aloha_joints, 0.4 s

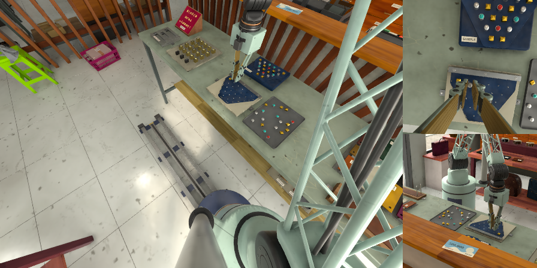R joints -32 36 101 0 44 53, 679 407 925, -1 -1 -100, -34 -94 2, 14. Torso joints 48. Camera 34 243 1457, 38 24 -89, 52 -85 0
[-0.562, 0.627, 1.762, -0.006, 0.769, 0.919, 0.08, 0.048]

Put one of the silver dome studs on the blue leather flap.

[-0.561, 0.637, 1.772, 0.003, 0.735, 0.911, 0.00, 0.048]
